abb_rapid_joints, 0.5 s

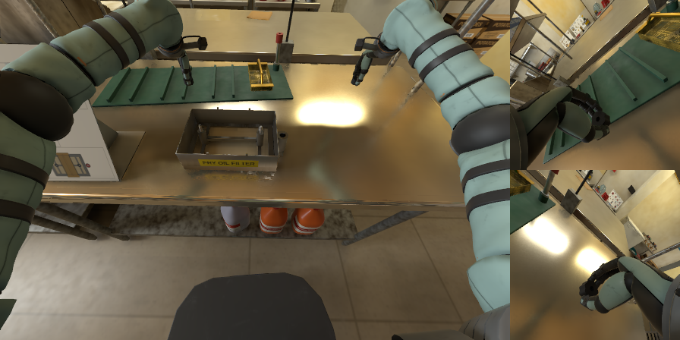R joints 85 56 -45 53 82 -87 56, 723 -383 996, 0 0 -100, 95 -31 0, 22, tips 13 21 104, 20 56 105, 6 55 105. L joints 103 38 -72 49 89 -84 74, 745 174 994, 0 0 -100, -97 -24 0, 23, tips 13 -22 104, 20 -57 105, 5 -57 105. Torso joints 181. Base. Camera 178 -1 1287, 56 -5 -83, -6 -100 2
T_ROB_R: MoveAbsJ [85.4,56.0,-45.0,53.0,81.7,-87.3,56.4], vmax, fine, tool0;
T_ROB_R: g_MoveTo 22.2;
T_ROB_R: Set_thumb [13.2,20.9,104.1];
T_ROB_R: Set_index [19.6,56.2,105.0];
T_ROB_R: Set_middle [5.6,55.3,104.7];
T_ROB_L: MoveAbsJ [102.5,37.9,-71.6,48.6,89.3,-83.8,73.9], vmax, fine, tool0;
T_ROB_L: g_MoveTo 22.8;
T_ROB_L: Set_thumb [13.1,-21.8,104.3];
T_ROB_L: Set_index [20.0,-57.2,105.4];
T_ROB_L: Set_middle [5.0,-57.3,104.9];
Set_torso [181.4];
Set_base [0.0,0.0,0.0];

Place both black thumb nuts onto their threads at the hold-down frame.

T_ROB_R: MoveAbsJ [85.5,55.6,-45.0,52.3,81.5,-87.1,56.1], vmax, fine, tool0;
T_ROB_R: g_MoveTo 7.8;
T_ROB_R: Set_thumb [14.1,31.1,101.5];
T_ROB_R: Set_index [18.8,50.6,103.5];
T_ROB_R: Set_middle [5.5,51.0,103.1];
T_ROB_L: MoveAbsJ [102.5,37.5,-71.6,47.7,89.2,-83.6,73.4], vmax, fine, tool0;
T_ROB_L: g_MoveTo 8.0;
T_ROB_L: Set_thumb [13.8,-32.1,101.7];
T_ROB_L: Set_index [19.2,-51.4,104.2];
T_ROB_L: Set_middle [5.0,-53.1,103.5];
Set_base [-27.5,18.3,3.9];
